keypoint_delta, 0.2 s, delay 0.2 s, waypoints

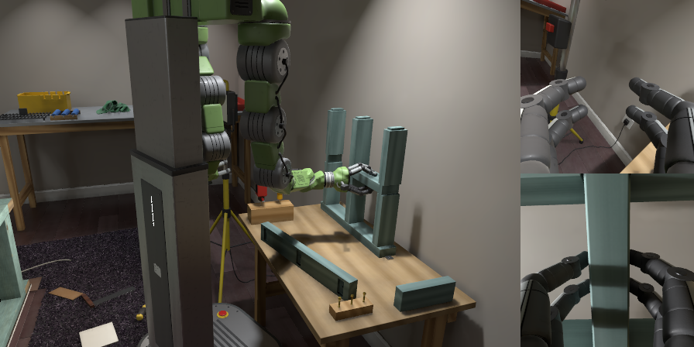R 422 488 1421, 100 -1 5, 1 100 0, 34, tips 18 -23 146, 18 27 147, -18 27 147, -18 -23 146. L -172 531 1689, 42 6 90, 86 -33 -38, 46, tips 18 31 147, 18 -31 146, -18 -31 146, -18 31 147. Base. Camera 743, 0 31 95, 100 -1 0

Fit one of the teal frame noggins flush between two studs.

R499499500501490500500514500t500492500i500504500m500504500r500493501 L500500500497501501505498498t500499499i500500500m500500500r500499499 B499500500
